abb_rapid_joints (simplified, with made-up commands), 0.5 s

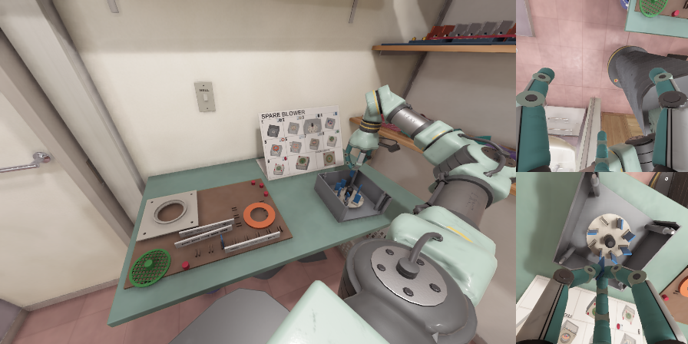R joints 81 100 -66 81 -140 134 52, 248 -698 154, -1 0 -100, 51 86 0, 0, tips 0 -10 146, 5 5 144, -6 4 145. L joints 131 54 -83 116 -109 148 -66, 319 265 346, 0 0 -100, 22 -98 0, 142, tips 0 82 147, 71 -41 147, -71 -41 147. Torso joints 326. Base. Head -42 36. Camera 88 -60 526, 60 -54 -59, -67 -74 0
T_ROB_R: MoveAbsJ [81.2,100.5,-66.0,81.2,-140.5,133.9,52.0], v10, fine, tool0;
T_ROB_R: g_MoveTo 0.0;
T_ROB_R: Set_thumb [0.0,-9.7,145.8];
T_ROB_R: Set_index [4.8,4.7,143.9];
T_ROB_R: Set_middle [-5.7,3.5,145.4];
T_ROB_L: MoveAbsJ [130.6,54.2,-83.2,116.0,-108.7,148.2,-65.8], v10, fine, tool0;
T_ROB_L: g_MoveTo 142.1;
T_ROB_L: Set_thumb [0.0,82.0,146.6];
T_ROB_L: Set_index [71.1,-41.0,146.5];
T_ROB_L: Set_middle [-71.1,-41.0,146.5];
Set_torso [326.0];
Set_base [0.0,0.0,0.0];
Set_head [-41.9,36.0];

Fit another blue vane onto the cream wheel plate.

T_ROB_R: MoveAbsJ [86.8,101.7,-82.3,77.8,-129.1,115.7,72.5], v150, fine, tool0;
T_ROB_R: g_MoveTo 19.2;
T_ROB_R: Set_thumb [1.0,12.7,131.4];
T_ROB_R: Set_index [-16.5,-9.2,125.1];
T_ROB_R: Set_middle [13.9,-15.9,126.4];
T_ROB_L: MoveAbsJ [130.7,54.3,-83.2,116.0,-108.8,148.2,-66.0], v10, fine, tool0;
Set_base [0.0,0.2,0.0];
